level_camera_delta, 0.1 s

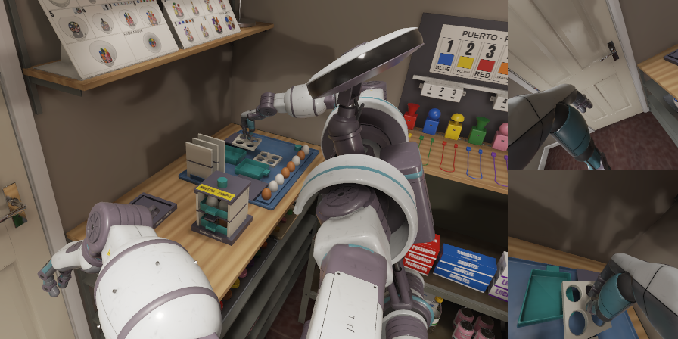R 10 812 1713, -4 99 11, -54 -11 84, 0, tips 21 43 153, 25 69 155, 9 56 79. L -304 627 534, -1 100 0, 96 1 -29, 119, tips 22 14 152, 30 -130 154, 6 -130 154. Base. Camera 931, 3 51 86, 100 -5 0

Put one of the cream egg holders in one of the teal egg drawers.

R456500479503499502500t502517495i503483494m500500500 L500500500500500500500 B500500500
